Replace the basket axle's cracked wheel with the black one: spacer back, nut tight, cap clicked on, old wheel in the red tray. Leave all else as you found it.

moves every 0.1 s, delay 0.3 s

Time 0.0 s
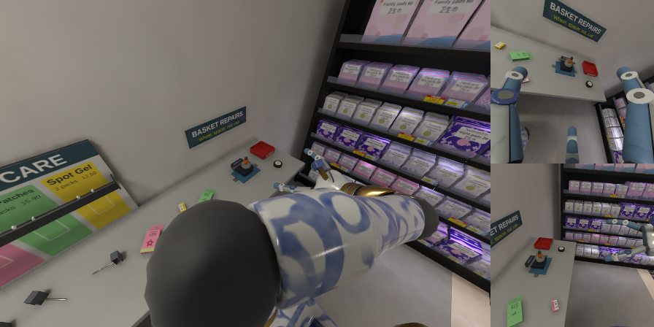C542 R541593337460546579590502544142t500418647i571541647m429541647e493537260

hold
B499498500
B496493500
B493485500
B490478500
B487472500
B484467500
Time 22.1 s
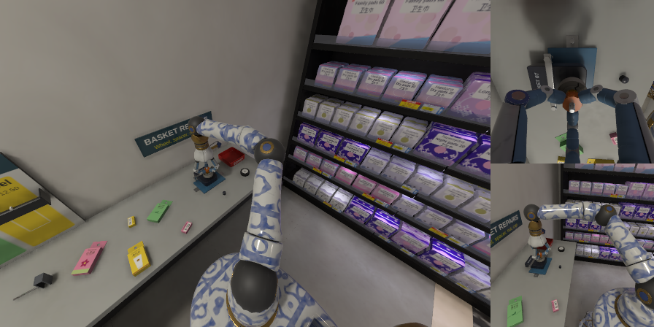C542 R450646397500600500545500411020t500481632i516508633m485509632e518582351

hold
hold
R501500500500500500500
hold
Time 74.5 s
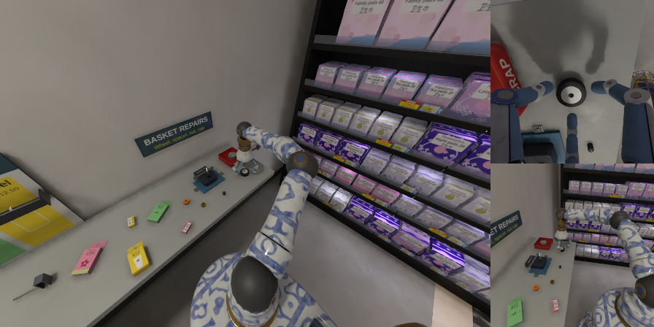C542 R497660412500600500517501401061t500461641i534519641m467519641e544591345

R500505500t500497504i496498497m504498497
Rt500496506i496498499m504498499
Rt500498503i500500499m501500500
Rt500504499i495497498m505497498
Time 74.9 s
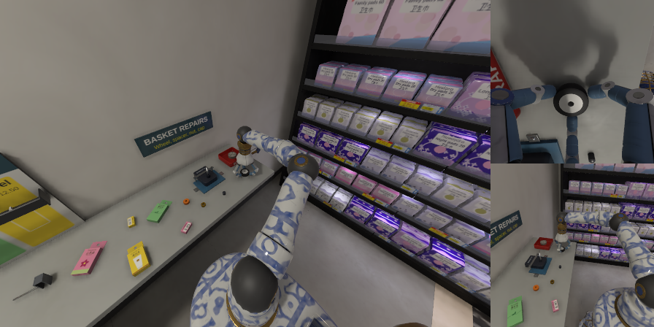C542 R497664411500600500517501401050t500465636i528516633m472516633e544592345

Rt500510496i490495495m510494495
Rt500513495i487493494m513493493
Rt500511496
Rt500510496
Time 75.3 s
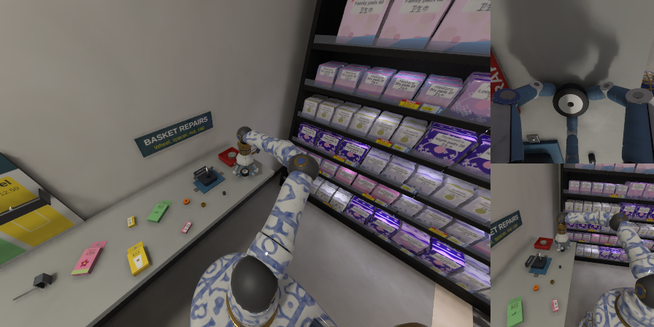C542 R497664412500600501517501401048t500465638i527515632m474515633e545592345

Ri488493494
hold
hold
R500492500
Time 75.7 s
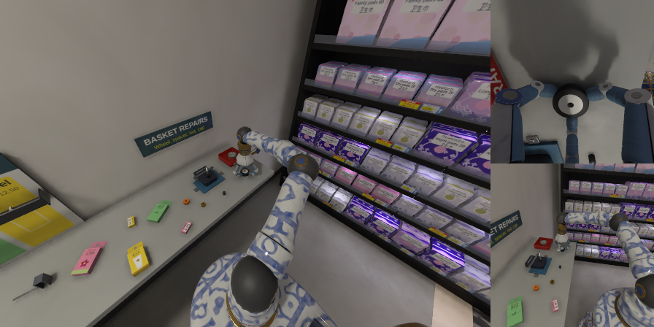C542 R497665412500600501517501401046t500466637i526515632m475514632e545592345

R500481500
R499466499
R498455498e494481495
R493452497e491482497
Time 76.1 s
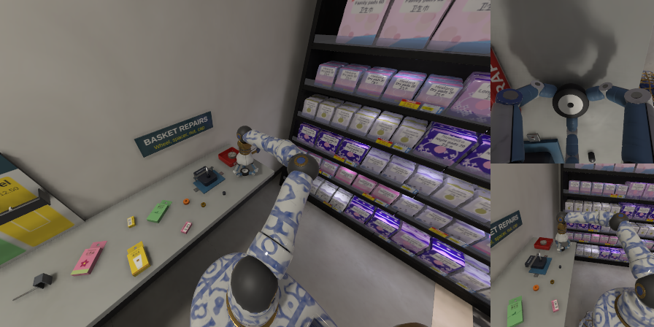C542 R497661412500600501517501401046t500466637i526515632m475514632e544590345

R486456495
R475464492
R466473489
R457483486
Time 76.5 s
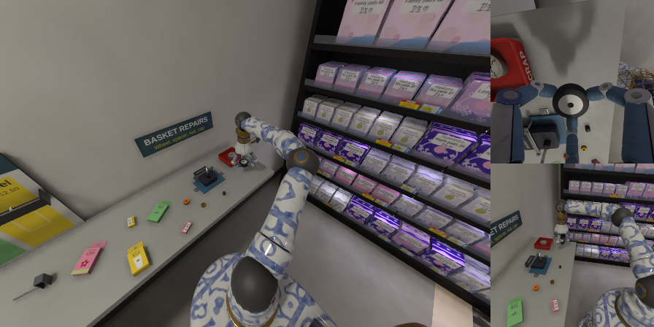C542 R494642411500600501516501401046t500466637i526515632m475514632e541582343

R451490484e476494507
R448495483
R448497483
R450497484
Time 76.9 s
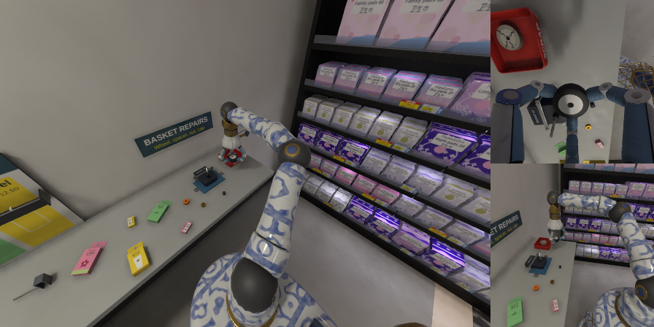C542 R477634405500600501516501401045t500466637i526515632m475514632e531577344

R455498485
R467502489e481503506
R479506493
R491508497
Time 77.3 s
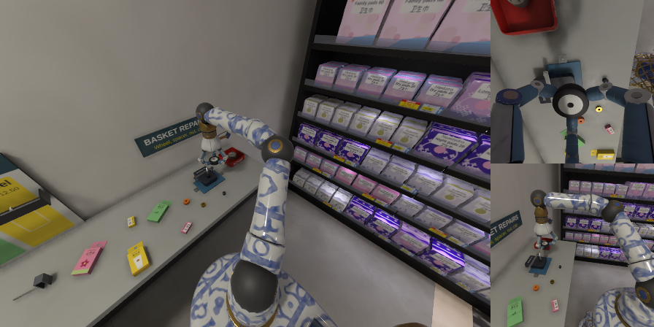C542 R456633398500600501516500401045t500466637i526515632m475514632e519575347

R497508499
R500505500
Rt500509497i488493493m511495495
hold
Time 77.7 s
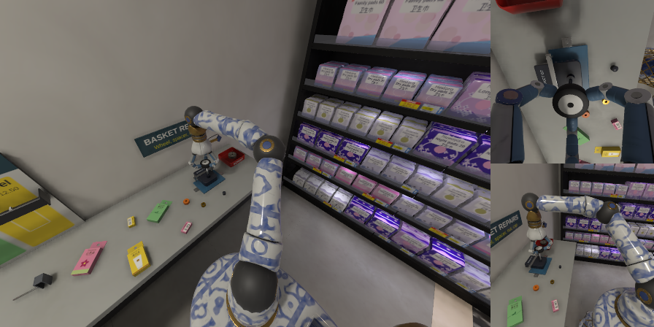C542 R450635396500600500516500401045t500466637i526515632m475514632e516576348

hold
hold
R500500501
R500502501
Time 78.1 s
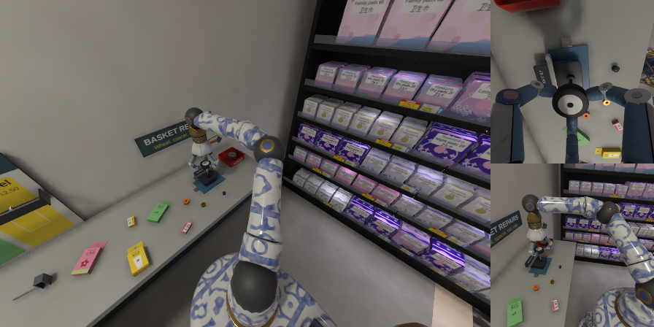C542 R450636396500600500516500401046t500466638i526514632m475514632e517577348

R500504501
R500504500
R500504500
R500505500
R500505500
R500505500
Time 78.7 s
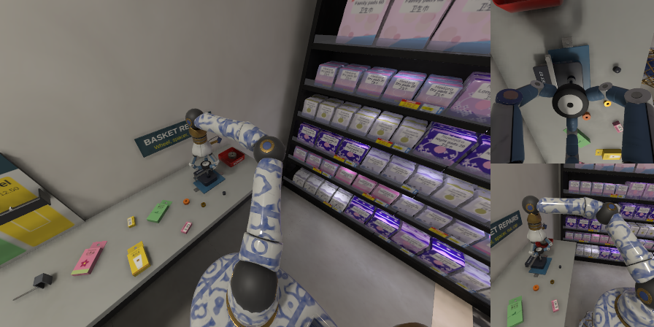C542 R450638396500600500517500401046t500466638i526514632m475514632e517577349

R500504500
hold
hold
hold
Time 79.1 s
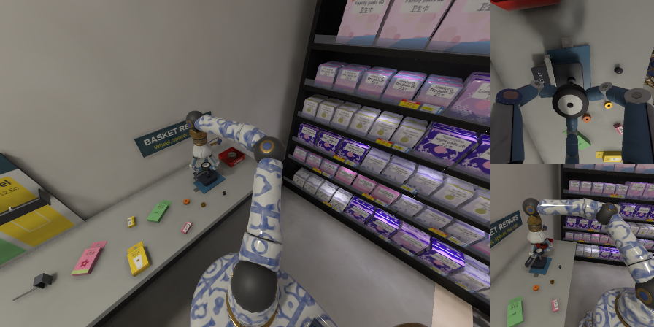C542 R450640396500600500517500401046t500466638i526514632m475514632e517578349

R500509500
R500518500
R500523501
R500522500
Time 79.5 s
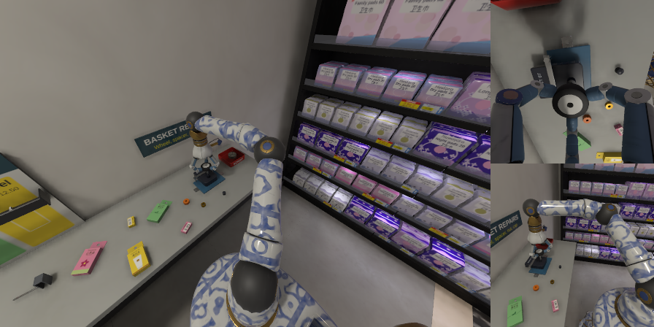C542 R450642396500600500516500401046t500466638i526514632m475514632e517579349

R500517500
R500510500
R500505500e502506503
Re502504502
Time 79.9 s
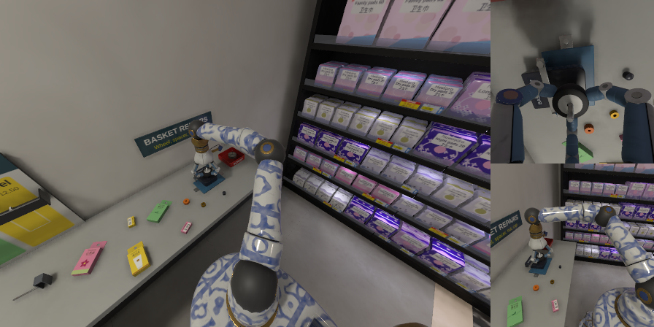C542 R450650396500600500517500401046t500466638i526514632m475514632e518582351

hold
hold
R500500500500501500500t500508497i491495496m509497497
R500500500500502500500t500503500i497498499m503499499
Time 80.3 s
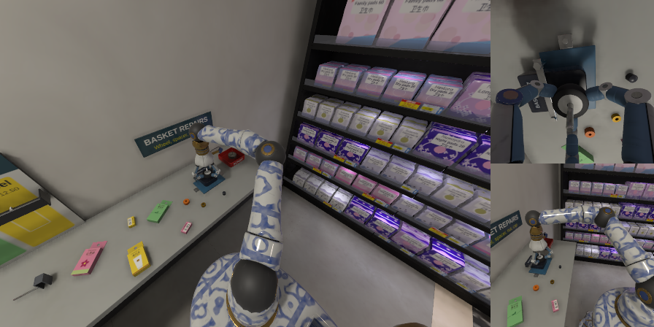C542 R450652396500600500517500401046t500466638i526514631m475514632e518583351

R500500500500503500500t500499501i500500501m499500500
R500499500500504500500i501500500m499500500
R500499500500504500500t500498502i501501500m499501500
R500497500500503500500t500497504i502501502m499501502
R500485500t500494505i505503507m495503507
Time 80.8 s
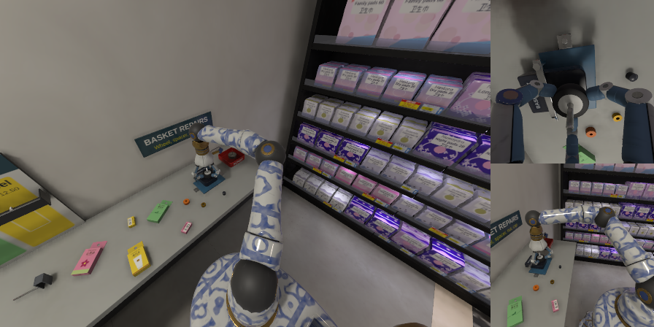C542 R450652396500600500513500401048t500465638i527515632m473515632e518583351

R500472500t500497501
R500462499t500500498
R500460498m499501501
R500469494t500502498e499490494
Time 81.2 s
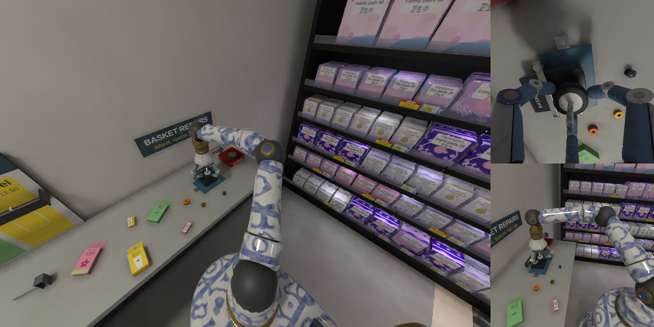C542 R450647396500600501509501400057t500460643i531517637m470517637e517580350

R500482488
R500495477499499500500t500501499i500501500
R499504464499498500500
R500508455500498500500
